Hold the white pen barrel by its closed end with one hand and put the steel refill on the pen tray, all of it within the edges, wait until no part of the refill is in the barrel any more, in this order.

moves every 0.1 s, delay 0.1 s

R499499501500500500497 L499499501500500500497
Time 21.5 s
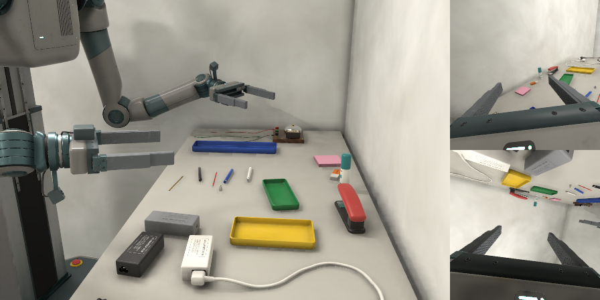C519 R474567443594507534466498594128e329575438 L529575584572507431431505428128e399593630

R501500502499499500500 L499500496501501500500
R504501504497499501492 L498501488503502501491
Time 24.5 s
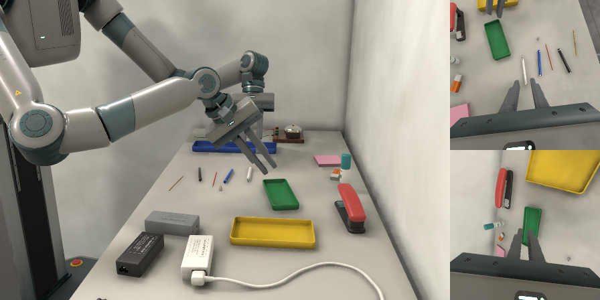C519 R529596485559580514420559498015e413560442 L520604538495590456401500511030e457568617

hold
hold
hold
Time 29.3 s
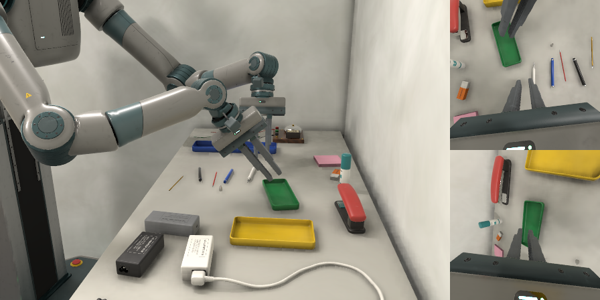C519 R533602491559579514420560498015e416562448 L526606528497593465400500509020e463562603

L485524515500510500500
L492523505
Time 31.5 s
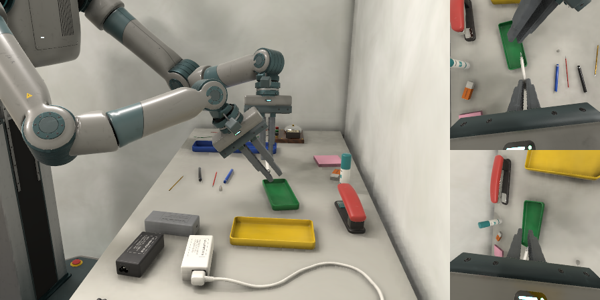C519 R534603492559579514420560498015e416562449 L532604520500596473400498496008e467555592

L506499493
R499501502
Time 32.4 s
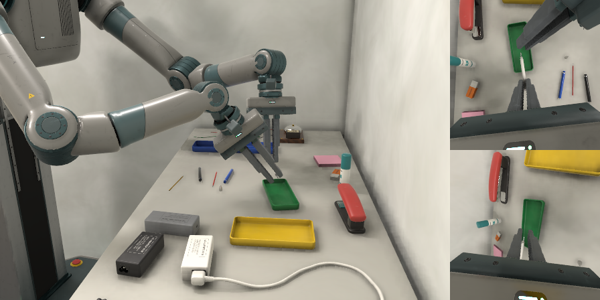C519 R534605493559580514420560499015e416562450 L533604519502597474400500491008e468554590

R504506512
R503504509
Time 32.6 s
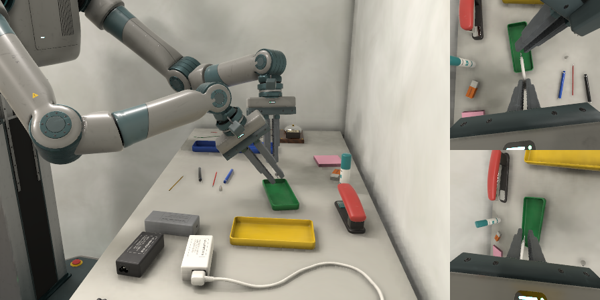C519 R535606495559580514419559499015e418563452 L533604519502597474400500491008e468554590

hold
hold
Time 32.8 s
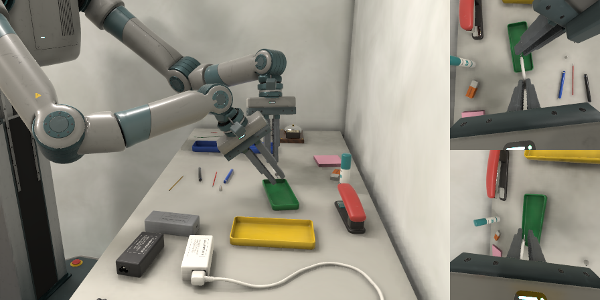C519 R536607496559580513419559499015e418563453 L533604519502597474400500491008e468554590

hold
R499499501500501500485
hold
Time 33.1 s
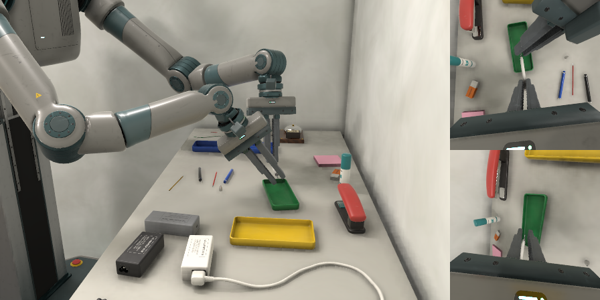C519 R536607496559580513419559499015e419563453 L533604519502597474400500491008e468554590

hold
hold
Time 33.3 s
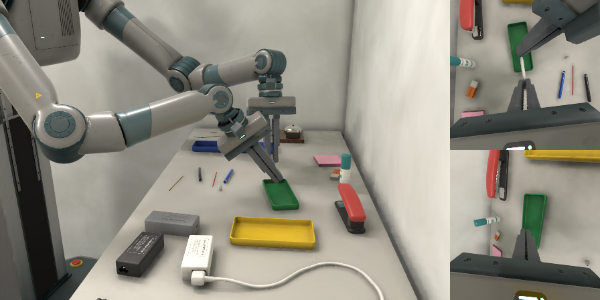C519 R536607496559580513419559500002e419563453 L533604519502597474400500491008e468554590

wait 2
R499500495500499503500 L499499500500499500500
R500501490499499507500 L499500500
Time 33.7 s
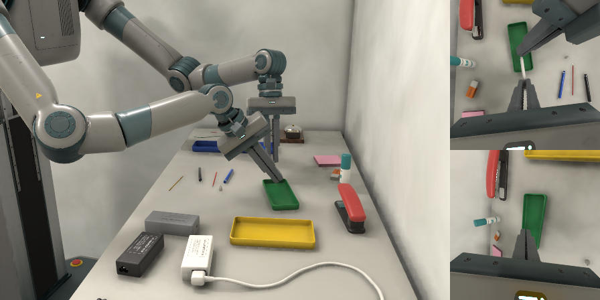C519 R536607496559580513419559500002e419563453 L533604519502597474400500491008e468554590

R500503483499498511500 L499501500
R500505479499498514500 L499503501
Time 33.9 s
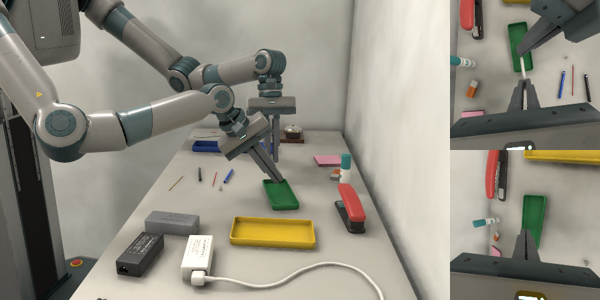C519 R536607495556582513418557499002e420562453 L533604519502597474400500491008e468554590

R500506476499498516500 L499504501
R501506475499498517500 L499504501
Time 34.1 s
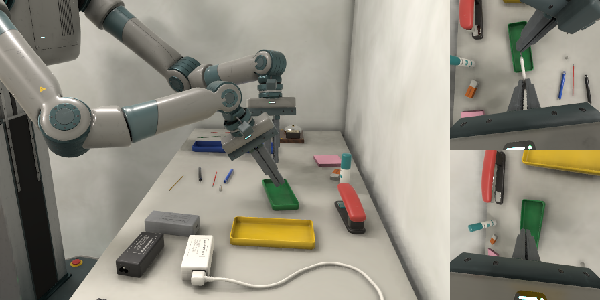C519 R536608491550586513414550498002e423558453 L533604519502597474400500490008e468554590

R501507475499498517500 L499504501
R500507475499498517500 L499505501
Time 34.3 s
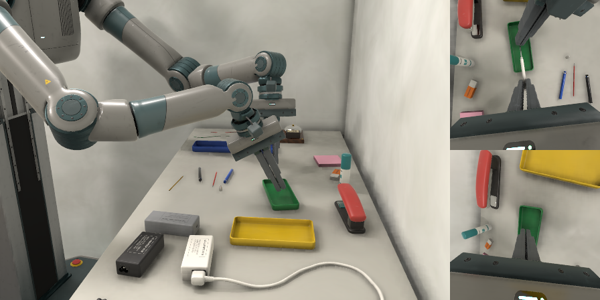C519 R537610487541590513409542496002e428554453 L533605519502597474400499490008e467555590

R500507477499499516500 L499505501
R500506480499499514500 L499505500501500500500
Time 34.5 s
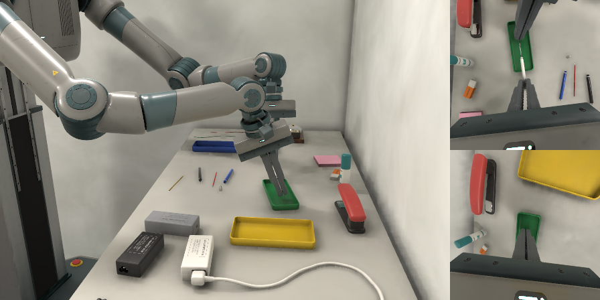C519 R537612482529595513405530495002e435546456 L533607519502597474400499490008e467555590

R499504485499499511500 L499503500
R499502489499499507500 L499502500
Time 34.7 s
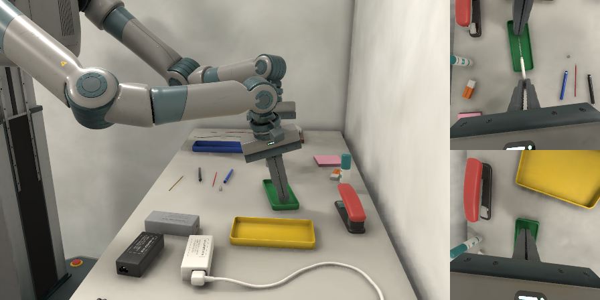C519 R538613479523597513403523494002e438544457 L534608519502597474400500490008e467555590

hold
hold
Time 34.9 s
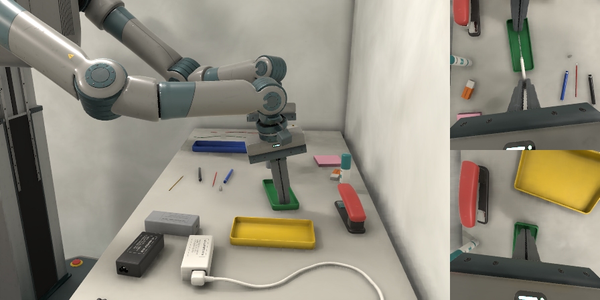C519 R538614476517598513402518493002e442540460 L534608519502597475400499490008e467555589

R498499500 L498499501
hold
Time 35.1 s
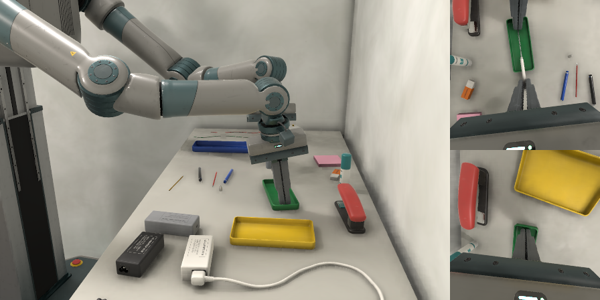C519 R538614476516598512402517493002e442540460 L534608519502597475400499490008e467555589

hold
hold
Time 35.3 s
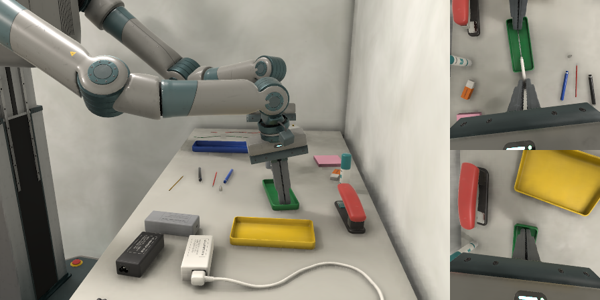C519 R538614476516598512402517493002e441540460 L533608519502597475400500490008e467555590

R499499500500500500510
R498499500500500500508
hold
